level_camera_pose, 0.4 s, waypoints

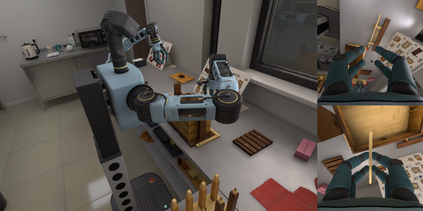R 239 515 842, -4 98 19, -26 -20 95, 0, tips 19 -7 130, 19 8 130, -19 8 131, -19 -7 130. L -7 411 1184, 24 97 -5, 69 -13 72, 22, tips 19 19 131, 19 -19 131, -19 -19 131, -19 19 131. Base. Camera 753, -5 54 84, 100 9 0
R560629461496598519474480595000t500500500i500500500m500500500r500500500 L498603546524597495569487572022t500500500i500500500m500500500r500500500 B500500500

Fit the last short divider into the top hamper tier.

R533631465479596520429471564000t500525483i500463471m500463471r500537471 L498603546524597495569487572021r500501500
